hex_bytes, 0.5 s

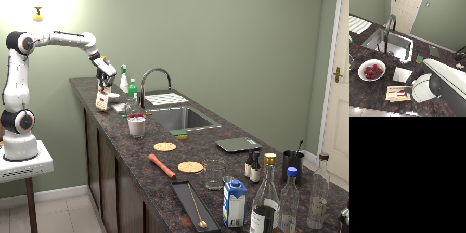R -407 515 2213, -24 96 15, 97 22 13, 0, tips 17 61 175, 25 78 177, 9 64 89, -14 61 80, -31 59 72. Base. Camera 647, 0 29 96, 100 -1 0

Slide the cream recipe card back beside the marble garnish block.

5849077677978999E9FF47EF801802800800800800800800800800800800800800800800800
